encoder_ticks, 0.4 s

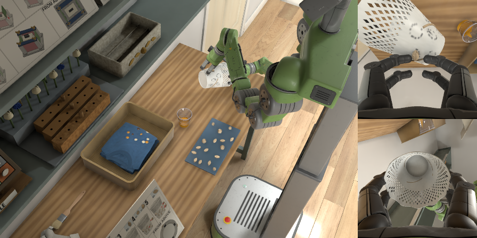R joints 50 -3 22 41 141 -136 -139, 437 -246 161, 57 81 14, -80 51 32, 112, tips 18 -65 147, 18 63 147, -18 63 147, -18 -63 147. L joints -48 19 28 66 29 -121 -10, 501 -185 227, 33 -5 -94, 11 99 -1, 21, tips 18 18 131, 18 -18 130, -18 -18 130, -18 18 131. Torso joints 839. Base. Camera -22 1138 1606, 28 -55 -78, -87 -49 3
2613,2019,2295,2516,3650,501,465,112,18,-65,147,18,63,147,-18,63,147,-18,-63,147,1505,2270,2362,2800,2374,677,1930,21,18,18,131,18,-18,130,-18,-18,130,-18,18,131,839,0,0,2048

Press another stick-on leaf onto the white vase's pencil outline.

2613,2020,2295,2515,3652,500,465,97,18,-40,150,19,19,148,-17,21,148,-17,-25,148,1509,2264,2367,2805,2379,671,1928,21,18,19,130,18,-18,130,-18,-18,130,-18,18,131,839,0,0,2048
